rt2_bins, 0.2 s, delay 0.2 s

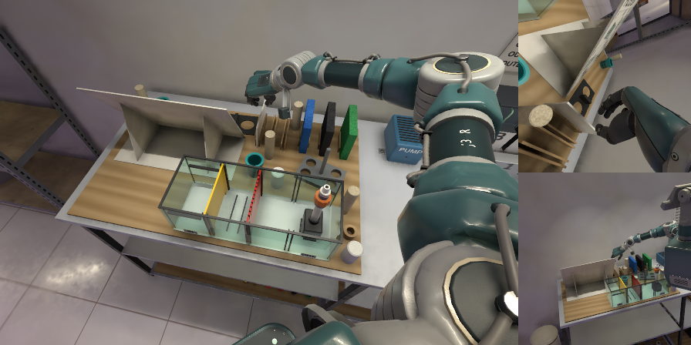R 688 -352 174, 38 -30 -87, 64 77 1, 18, tips 15 30 124, 24 63 125, 7 63 125, -10 40 66, -21 40 59. Base. Head -28 54. Camera 118 -40 703, 51 -27 -82, -47 -88 0

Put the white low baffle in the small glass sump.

0 128 128 120 128 127 128 208 128 128 128 128 128 128 128 128 128 128 128 128 128 128 128 128 128 128 128 128
